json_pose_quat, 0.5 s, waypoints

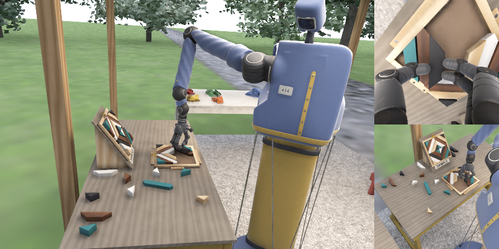R 102 -644 903, 1 0 -100, 99 -14 1, 25, tips 0 -25 159, 15 22 161, -15 22 160. Base. Camera 1479 120 1659, -83 -44 -35, -49 87 6
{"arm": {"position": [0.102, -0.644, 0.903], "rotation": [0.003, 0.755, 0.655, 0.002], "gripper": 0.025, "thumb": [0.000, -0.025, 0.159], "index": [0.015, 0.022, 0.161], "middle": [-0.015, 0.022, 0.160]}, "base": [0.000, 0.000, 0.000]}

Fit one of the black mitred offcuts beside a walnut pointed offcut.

{"arm": {"position": [0.101, -0.646, 0.895], "rotation": [0.002, 0.754, 0.657, 0.009], "gripper": 0.010, "thumb": [0.000, -0.016, 0.155], "index": [0.015, 0.014, 0.158], "middle": [-0.015, 0.016, 0.157]}}
